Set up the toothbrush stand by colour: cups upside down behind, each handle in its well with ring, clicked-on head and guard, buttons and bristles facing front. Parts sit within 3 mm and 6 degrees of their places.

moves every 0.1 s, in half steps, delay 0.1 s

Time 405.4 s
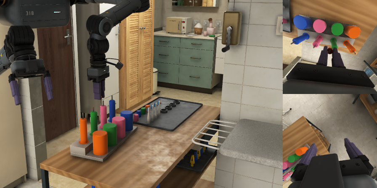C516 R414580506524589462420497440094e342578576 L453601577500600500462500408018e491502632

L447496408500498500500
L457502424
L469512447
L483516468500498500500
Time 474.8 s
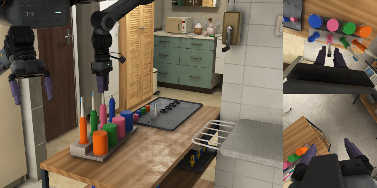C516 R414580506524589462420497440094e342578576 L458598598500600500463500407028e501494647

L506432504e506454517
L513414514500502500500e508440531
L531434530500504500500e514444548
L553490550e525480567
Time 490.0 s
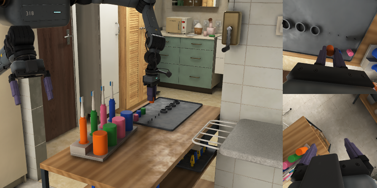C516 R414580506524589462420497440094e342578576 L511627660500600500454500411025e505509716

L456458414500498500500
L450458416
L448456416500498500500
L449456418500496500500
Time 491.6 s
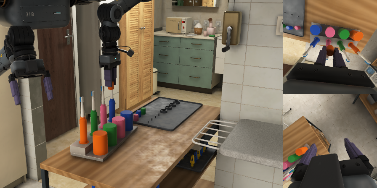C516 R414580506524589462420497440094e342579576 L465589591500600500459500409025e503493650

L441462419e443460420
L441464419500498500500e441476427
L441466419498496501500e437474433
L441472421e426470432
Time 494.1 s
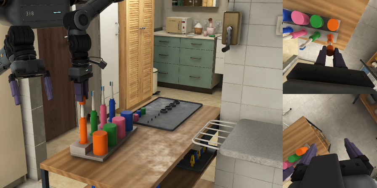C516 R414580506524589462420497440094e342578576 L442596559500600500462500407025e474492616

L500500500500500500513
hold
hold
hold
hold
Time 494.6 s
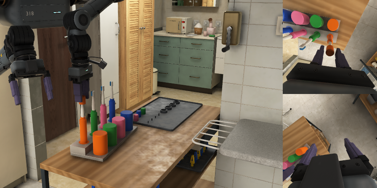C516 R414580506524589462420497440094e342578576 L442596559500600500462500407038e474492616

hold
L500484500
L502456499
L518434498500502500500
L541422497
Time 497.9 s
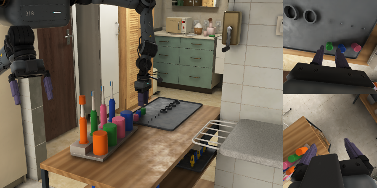C516 R414580506524589462420497440094e342578576 L502639670500600500452500412038e503512718

L500502500
hold
hold
L500520500
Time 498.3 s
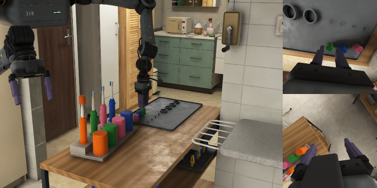C516 R414580506524589462420497440094e342578576 L502639670500600500452500412038e504512718

L498538501
L497536499
L500522500
L500510500
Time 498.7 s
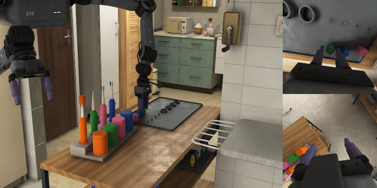C516 R414580506524589462420497440094e342578576 L502646670500600500452500412038e504516714

hold
hold
hold
L502500499500502500485
hold
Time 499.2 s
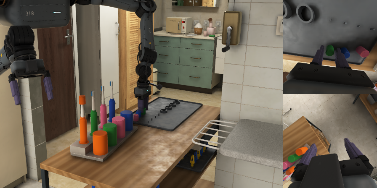C516 R414580506524589462420497440094e342578576 L502647670500600500452500412038e504516714

L500500500500500500500
hold
hold
hold
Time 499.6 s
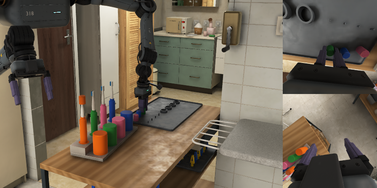C516 R414580506524589462420497440094e342578576 L502647670500600500452500412025e504516714

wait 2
L499474498
L499444498500498500500
L498418494
L494404487500498500500
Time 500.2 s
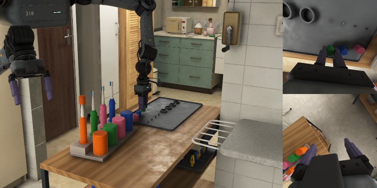C516 R414580506524589462420497440094e342578576 L502641670500600500452500412025e504513717

L488400477
L483404468501496502500
L475408458
L470414449
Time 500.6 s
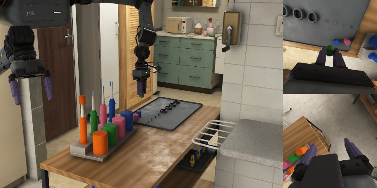C516 R414580506524589463420497440094e342578576 L499617664500600500454500411025e502504724

L464422438502498499500
L462430431e528482440
L458438426500496500500e529478423
L457444424
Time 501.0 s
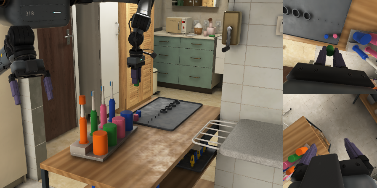C516 R414580506524589462420497440094e342578576 L491600650501600500456500410025e507500713

L454452421501498502500e525472401
L451456417501498502500e518460392
L452460415e509454383
L451464413500498500500e501458386
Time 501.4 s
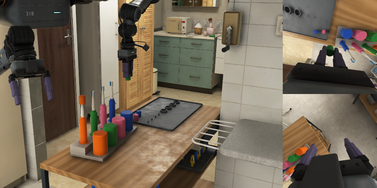C516 R414580506524589462420497440094e342578576 L480589632500600500457500410025e511492689

L449468414500496500500e490458385
L449472414e481456388
L451474413501498502500e475468396
L449474412501498502500e468476401
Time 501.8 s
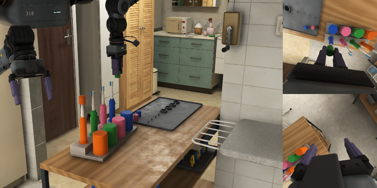C516 R414580506524589462420497440094e342578576 L469583613500600500459500409025e507484665

L448474410498498501500e459466404
L450478409498498501500e454468410
L451484411500496500500e451486411
L449490414e451500417
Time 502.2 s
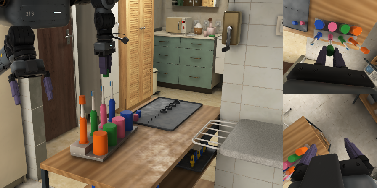C516 R414580506524589462420497440094e342578576 L458578593500600500461500408025e497478644

L457502430498498501500e460506438
L470510449
L485516469
L493518486
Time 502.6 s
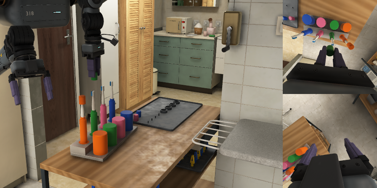C516 R414580506524589462420497440094e342578576 L450578579500600500462500407025e490480633

hold
hold
L500500500
hold
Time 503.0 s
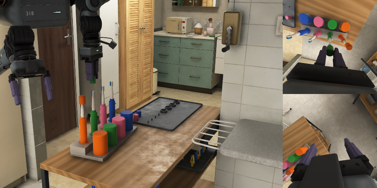C516 R414580506524589462420497440094e342578576 L450580579500600500462500407025e490481633

L500504500
L500516500
L498530501
L498536501
L501534502
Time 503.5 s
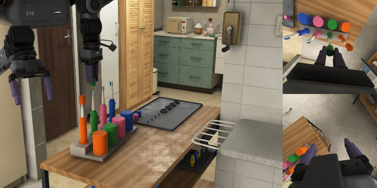C516 R414580506524589462420497440094e342578576 L449585579499600500462500407025e490485632

L501528502
L500524500
L502524499
L502526499
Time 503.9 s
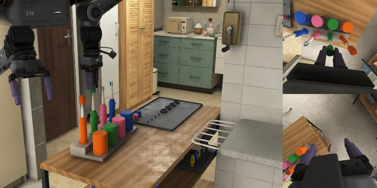C516 R414580506524589462420497440094e342578576 L449591579500600500462500407025e490489631

L502524499
L501518497
L500510500
hold
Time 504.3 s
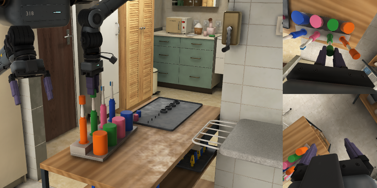C516 R414580506524589462420497440094e342578576 L450596578500600500462500407025e489491630

hold
hold
L500500500500500500513
hold
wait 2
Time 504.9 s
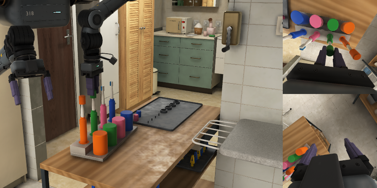C516 R414580506524589462420497440094e342578576 L450596579500600500462500407026e489491630

hold
hold
L502486499
L502458499
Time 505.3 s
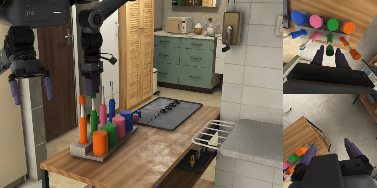C516 R414580506524589462420497440094e342578576 L450595579500600500462500407038e489491630

L518432496500502500500
L542420492e511440526
L565442503502502499500e519450536
L581484521502504499500e530486545
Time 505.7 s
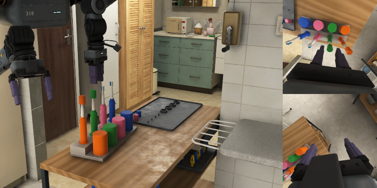C516 R414580506524589462420497440094e342578576 L456581578500600499461499408038e491482634

L581520546e544508561
L568538570500502500500e544512567
L552546586500504500500
L544546593500504500500
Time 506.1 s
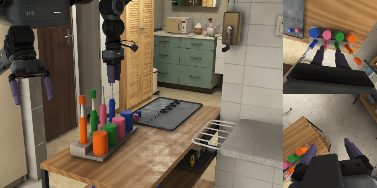C516 R414580506524589463420497440094e342578576 L472585589500600500459500409038e499482646

L541546594
L537548595500502500500
L534550594500504500500
L532552593e522540590
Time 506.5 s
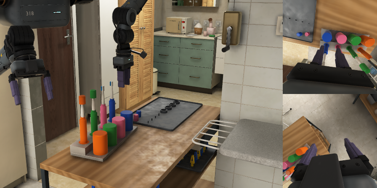C516 R414580506524589463420497440094e342578576 L482597613500600500457500410038e509488669

L531556591500504500500e516548592
Re502500499 L530562589e508556592
L530568581500502500500e503550583
L526578576500502500500e497550571
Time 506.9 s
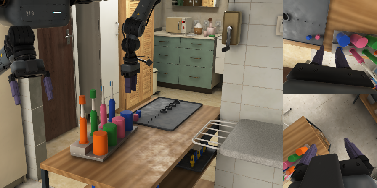C516 R414580506524589463420497440094e342579576 L488611632499600500455500411038e511499688

L522586564499504498500e492556558
L517594551
L512588536500502500500
L507572521500502500500e490548508
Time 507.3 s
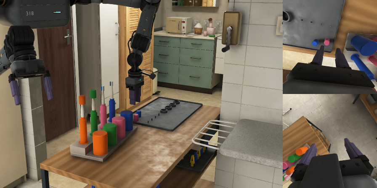C516 R414580506524589463420497440094e342578576 L492631644500600500453500412038e509511696

L505552509e491540505
L501534504
L500518500
hold
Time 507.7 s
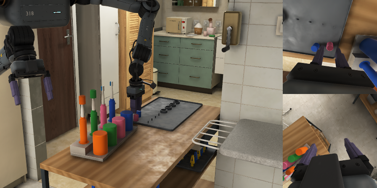C516 R414580506524589462420497440094e342578576 L493639645500600500452500412038e508517696

hold
hold
L500520500
L500540500
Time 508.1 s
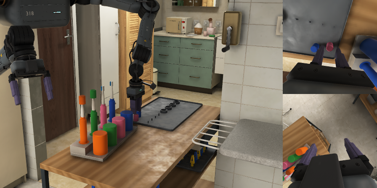C516 R414580506524589462420497440094e342578576 L493641645500600500452500412038e508518695

L498538501
L500522500
L502510499
hold
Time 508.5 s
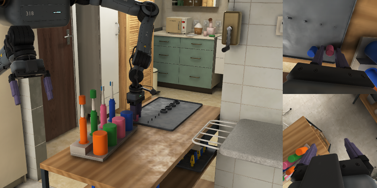C516 R414580506524589462420497440094e342578576 L493647645500600500452500412038e507521694

L500500500
hold
L500500500500502500485
hold
L500500500500500500500
hold
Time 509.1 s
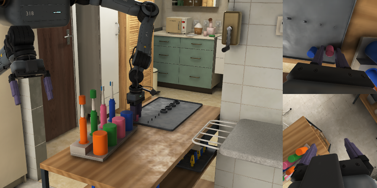C516 R414580506524589462420497440094e342578576 L493647645500600500451500413038e507521693

hold
hold
hold
hold
L500474500
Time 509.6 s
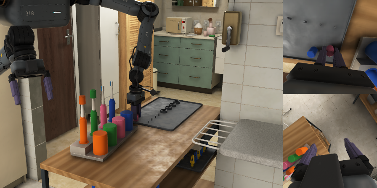C516 R414580506524589462420497440094e342578576 L493647645500600500452500412025e507521693

L500444500500498500500
L501420497500496500500
L496406495e508450529
L495400491500498500500e506450523
